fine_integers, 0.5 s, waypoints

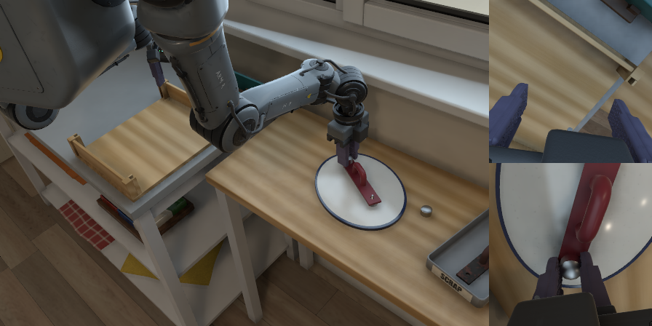R 428 -363 833, 0 0 -100, -90 44 0, 24. L 454 93 982, 0 0 -100, 0 -100 0, 94. Base. Camera -420 -546 1643, 64 36 -68, 37 -92 -14
42837,-36349,83335,16558,-26690,1,2359,45378,9258,98174,-31411,-2,-9,9400,0,0,0

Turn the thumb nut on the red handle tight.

42873,-36331,83401,17993,-25736,-8,3860,45370,9226,98155,-31416,-1,-1,9400,-11,-23,-1
